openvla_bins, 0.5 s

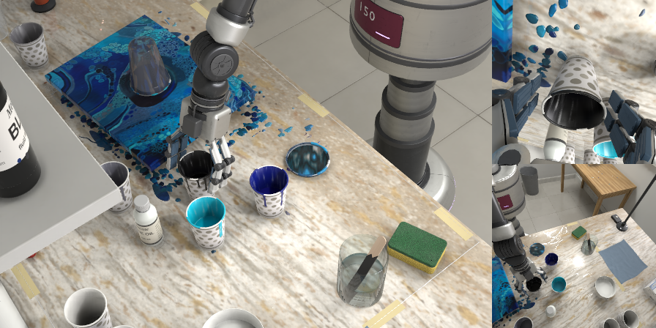R -98 16 1367, -16 82 55, 79 44 -42, 96. Camera 1133, -6 -63 -77

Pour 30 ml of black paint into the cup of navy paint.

128 133 134 128 128 128 203
